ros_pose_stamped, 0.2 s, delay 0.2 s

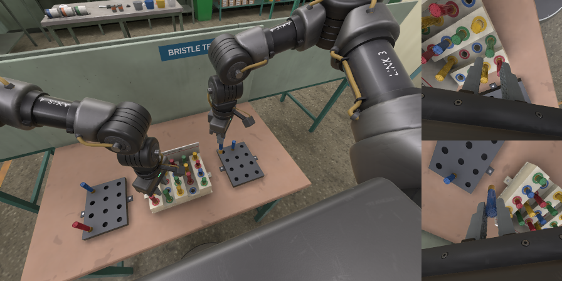R 461 -188 228, 0 0 -100, -75 67 -1, 16. L 385 55 161, 0 0 -100, -77 64 0, 27. Base. Camera 121 -26 690, 58 -21 -79, -34 -94 0
right_pose: {position: {x: 0.4615, y: -0.1882, z: 0.2276}, orientation: {x: -0.409, y: 0.913, z: -0.003, w: 0.001}}
right_gripper: {position: 0.0156}
left_pose: {position: {x: 0.3850, y: 0.0552, z: 0.1609}, orientation: {x: -0.423, y: 0.906, z: -0.001, w: 0.002}}
left_gripper: {position: 0.0274}
base: {forward: 0.0000, left: 0.0000, turn_left: 0.000}

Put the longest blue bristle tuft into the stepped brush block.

right_pose: {position: {x: 0.4474, y: -0.0853, z: 0.2283}, orientation: {x: -0.409, y: 0.913, z: -0.001, w: 0.001}}
right_gripper: {position: 0.0000}
left_pose: {position: {x: 0.3843, y: 0.1504, z: 0.1604}, orientation: {x: -0.424, y: 0.906, z: 0.002, w: 0.001}}
